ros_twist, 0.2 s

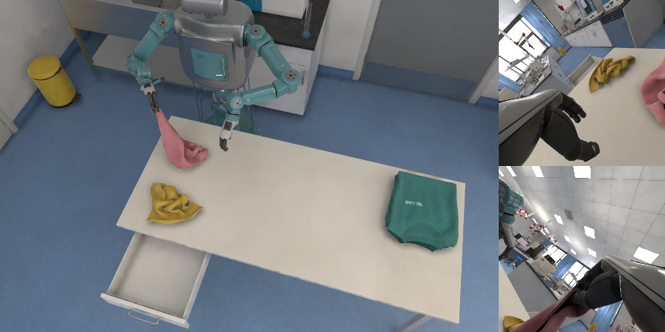R 540 -112 1144, 66 47 -59, 48 35 81, 0, tips 16 40 125, 22 52 126, 4 49 126. L 551 237 1023, 0 0 -100, -100 5 0, 50, tips 15 -14 124, 21 -79 126, 4 -79 125. Base. Camera 1597 725 2678, -49 -18 -85, -30 95 -3

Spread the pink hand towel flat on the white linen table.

right_twist: {linear: {x: 0.005, y: 0.020, z: 0.117}, angular: {x: 0.04, y: -0.06, z: -0.10}}
right_gripper: {position: 0.000}
right_thumb: {thumb_x: 0.000, thumb_y: 0.000, thumb_z: 0.000}
right_index: {index_x: 0.000, index_y: 0.000, index_z: 0.000}
right_middle: {middle_x: 0.000, middle_y: 0.000, middle_z: 0.000}
left_twist: {linear: {x: 0.000, y: 0.000, z: 0.000}, angular: {x: 0.00, y: 0.00, z: 0.00}}
left_gripper: {position: 0.050}
left_thumb: {thumb_x: 0.000, thumb_y: 0.000, thumb_z: 0.000}
left_index: {index_x: 0.000, index_y: 0.000, index_z: 0.000}
left_middle: {middle_x: 0.000, middle_y: 0.000, middle_z: 0.000}
cmd_vel: {linear: {x: 0.000, y: 0.000}, angular: {z: 0.00}}
